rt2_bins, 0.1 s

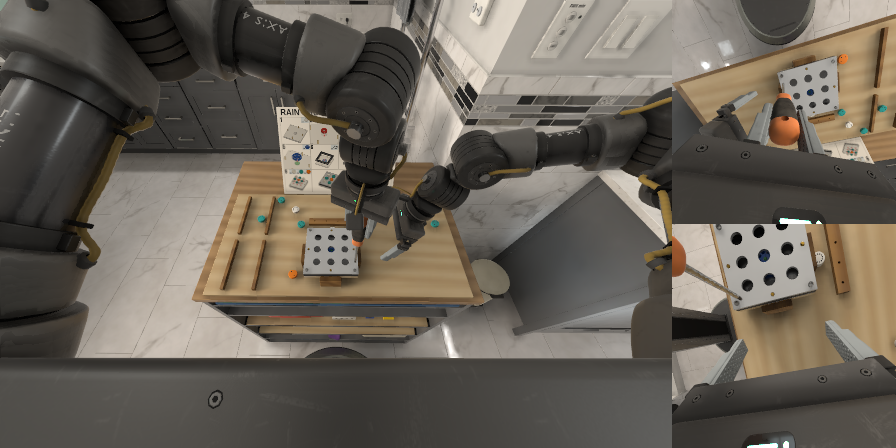R 449 -129 130, 1 42 -91, 100 -1 0, 110. L 392 -50 257, 0 0 -100, 48 88 0, 33. Base. Head 0 54. Camera 123 0 647, 58 0 -81, 0 -100 0

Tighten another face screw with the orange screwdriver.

0 128 128 128 128 128 128 1 125 128 127 128 127 140 255 128 128 128 128 128
